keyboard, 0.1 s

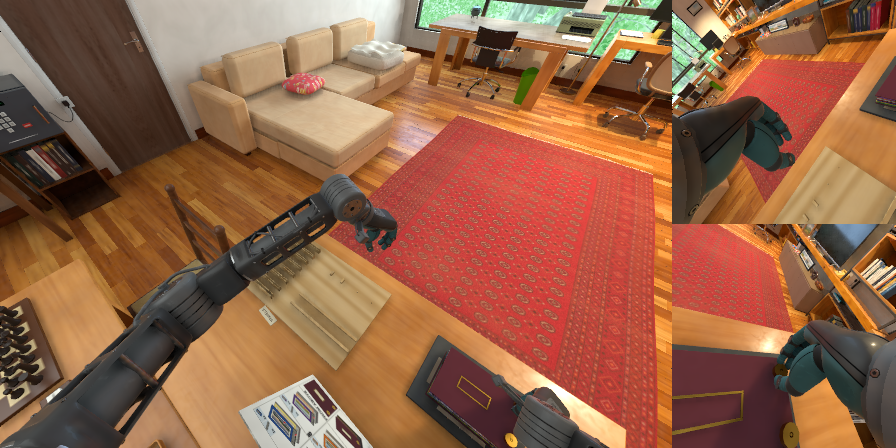R 442 740 74, 0 100 0, 94 0 35, 18, tips 15 32 123, 23 65 124, 6 64 124, -10 40 60. L 108 538 401, -3 100 -1, -90 -3 -43, 20, tips 15 -29 125, 24 -64 126, 6 -65 125, -10 -41 66. Base. Camera 818, 0 75 66, 100 0 0

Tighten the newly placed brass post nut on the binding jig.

R> x15 ring 0 1 -1
